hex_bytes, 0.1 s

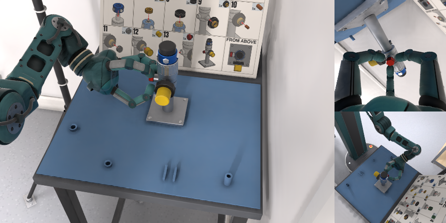R -28 512 563, 98 0 -18, 10 -84 54, 27, tips 0 -22 136, 19 11 137, -19 11 136. Base. Camera 613, 0 74 67, 100 1 0

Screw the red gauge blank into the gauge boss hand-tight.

800800800800800800D19800800800800800800800800800800800800
